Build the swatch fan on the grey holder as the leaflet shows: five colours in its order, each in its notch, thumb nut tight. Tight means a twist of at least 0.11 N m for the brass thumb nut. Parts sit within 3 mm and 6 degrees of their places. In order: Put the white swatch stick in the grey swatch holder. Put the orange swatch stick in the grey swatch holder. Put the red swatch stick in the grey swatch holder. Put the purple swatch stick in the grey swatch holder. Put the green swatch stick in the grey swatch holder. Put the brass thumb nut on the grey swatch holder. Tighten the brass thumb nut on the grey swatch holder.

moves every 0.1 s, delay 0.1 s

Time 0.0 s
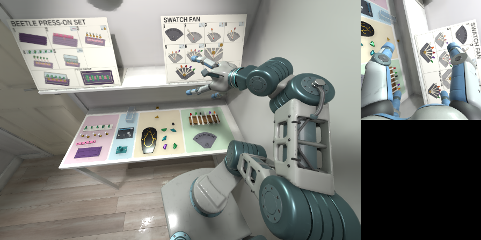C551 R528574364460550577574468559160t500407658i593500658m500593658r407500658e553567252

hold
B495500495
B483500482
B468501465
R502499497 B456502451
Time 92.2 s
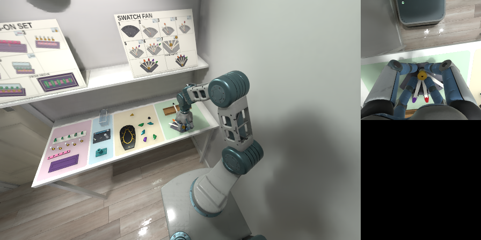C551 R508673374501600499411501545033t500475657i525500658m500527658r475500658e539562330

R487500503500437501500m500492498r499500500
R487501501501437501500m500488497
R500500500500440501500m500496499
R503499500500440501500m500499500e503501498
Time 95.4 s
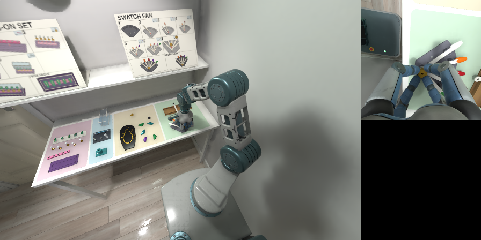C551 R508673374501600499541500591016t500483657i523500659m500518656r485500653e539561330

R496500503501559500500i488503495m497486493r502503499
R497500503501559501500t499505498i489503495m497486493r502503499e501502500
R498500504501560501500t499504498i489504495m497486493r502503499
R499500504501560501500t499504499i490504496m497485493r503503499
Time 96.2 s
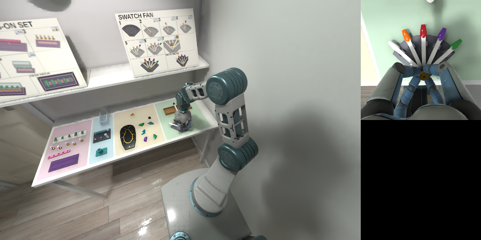C551 R505673375499600501586502449024t500487655i520500658m500530660r486500652e538560331

Rm500481492
R503502497t500503498i490500495m500485493
Ri491500495
R501500500500500500500
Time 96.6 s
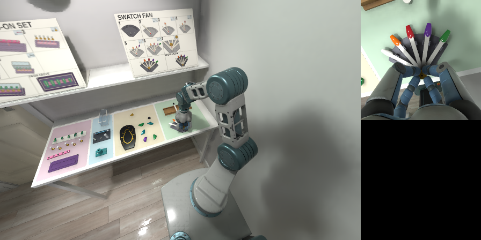C551 R506672375499600501577501437018t500486655i517500657m500523659r485500653e538559330

hold
Ri491499496
Ri492499496r502499499
Ri492499496m499484493r503499499
Rt500502500i495499498m500490496r502499500
R500500499t500501500i499500500m500498499r501500500
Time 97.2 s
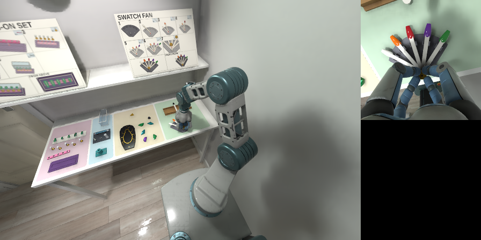C551 R506672375499600501577501436018t500487655i517500656m500524659r484500653e538559331

R500499499t500498500i502500500m500501500r498500500
Rt500496500i503500500m500503500r496500501
Rt500491500i507500499m500506499r492500501
Rt500490501i508500500m500505498r487500503
Rt500492502i507500501m500502499r490500503
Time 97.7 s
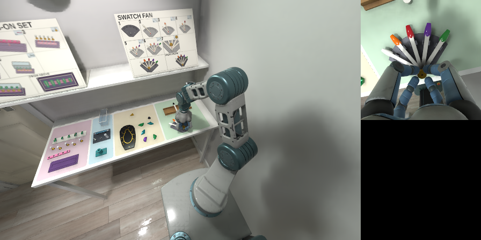C551 R506672375499600500577501437029t500480655i522500656m500528659r479500654e538559330

Rt500495502m500499499r496500503
R501500500t500498502i500500501m500497500r500500502
R502500498t500499501i500500501m500498499r498500501
R502500497499499499500t500503499i494500498m500493498r503500499
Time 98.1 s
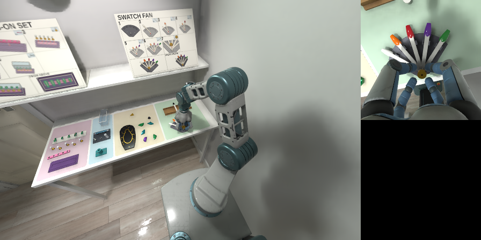C551 R507672375499600500577501437035t500474658i526500658m500527658r472500657e538559330

R501502497t500501500i499500500m500498500r501500500
R500503499t500503499i495500498m500495498r506500498
R501502500t500500501i501500501m500501501r500500501
Rr501500501
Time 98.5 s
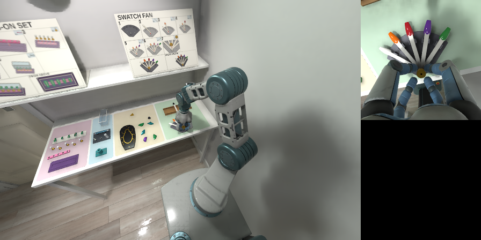C551 R507673374500600500578500437028t500476657i523500656m500523656r475500656e538559330

hold
hold
hold
R500500500500497500500i501500500
R500500500500481500500
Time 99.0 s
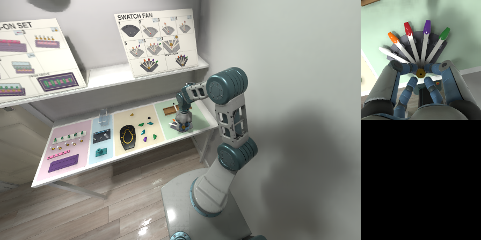C551 R507673374500600500578500438031t500475658i524500657m500525658r475500658e538559331

R500500500500464500500
R500500500500455500500
R500500500500454500500
R500500500500453500500
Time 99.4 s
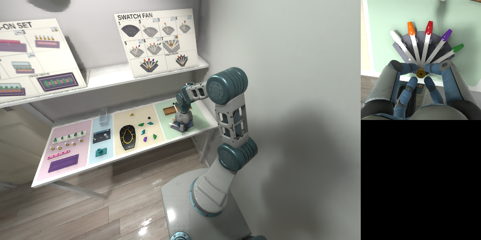C551 R507673374501600500600499493031t500475658i525500657m500525658r475500658e538559330

R500500500500453500500
R500500500500453500500
R500500500500456500500
R499501500499472500500e502505500
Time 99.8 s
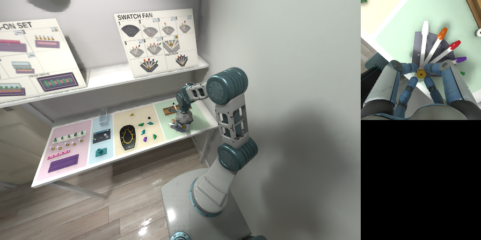C551 R507673374500600500586499550031t500475658i525500657m500525658r475500658e538559330

Rt500506500i495500500m500495500r505500500
hold
R500500500t500506500i495500500m500494500r506500500
Rt500506500i495500500m500494500r506500500
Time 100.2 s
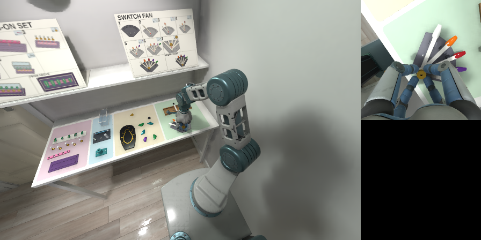C551 R507673374501600500577500564023t500480658i521500658m500522658r479500658e538561330

Rt500501499i500500499m500498499r506500500
R500501500500501500500t500505497i494500497m500493496r505500497
R500501500500503500500t500510494i485500492m500484491r514500492
R500500500500513500500t500516492i477500488m500476487r521500487
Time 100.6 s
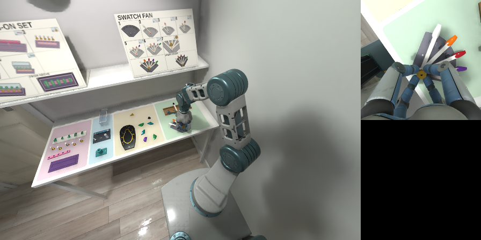C551 R507673374501600500578500562019t500482657i521500657m500520658r482500657e538561330

R500500500501523500500t500517491i475500486m500474486r523500486
R500500501501529500500t500516492r522500487
R501499501500530500500
R501499500500530500500
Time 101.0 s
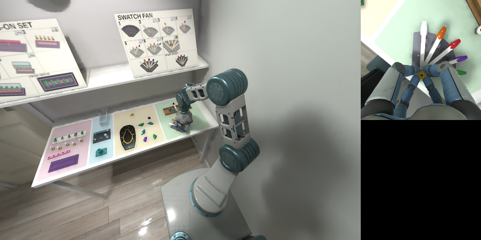C551 R507674374501600500594499534017t500483657i520500657m500519657r483500657e538560330

R501499500500529500500i476500487
R501499500500519500500
hold
hold
